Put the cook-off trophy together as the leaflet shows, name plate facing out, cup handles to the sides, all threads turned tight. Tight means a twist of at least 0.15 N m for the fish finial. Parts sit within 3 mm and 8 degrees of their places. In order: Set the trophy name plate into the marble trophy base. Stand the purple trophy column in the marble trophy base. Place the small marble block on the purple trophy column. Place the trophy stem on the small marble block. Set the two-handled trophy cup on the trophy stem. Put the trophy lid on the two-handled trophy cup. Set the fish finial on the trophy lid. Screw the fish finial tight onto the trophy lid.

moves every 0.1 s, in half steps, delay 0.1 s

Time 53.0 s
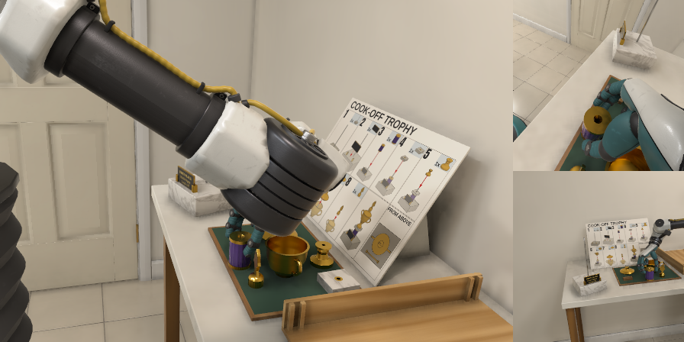C520 R502608457464591482458501591054t515512624i524582625m506581626r490540566l479539560e511543370

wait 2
Rt500505500i500495500m500495500
hold
Ri500495500m500495500
Rt500504500i500495500m500495500
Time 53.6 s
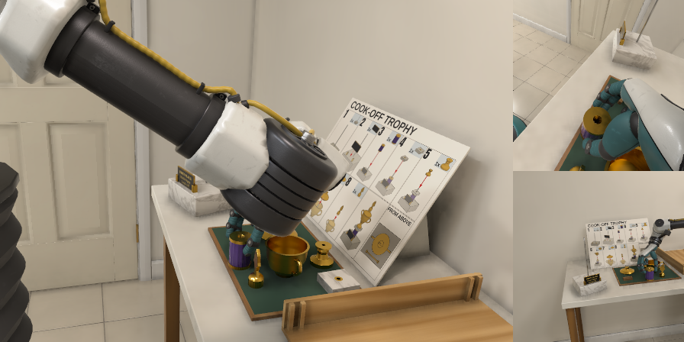C520 R502608457464591482458501591047t515515625i524578625m506577626r490540566l479539560e511543371

Rt500504500i500495500m500495500
Rt500504500i500495500m500494500
Rt500499500i500495500m500499500
Ri500495500
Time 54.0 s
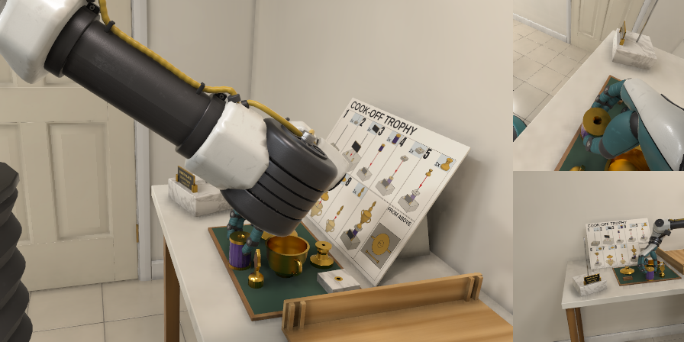C520 R502608457464591482458501591039t515518625i524573625m506573626r490540566l479539560e511543371

Ri500498500
Rt501511498i500498499m500495498r500500499l500500499
Rt502519496i499495498m500491497r500500497l500500497
Rt501515498i499496499m500493498l501500497
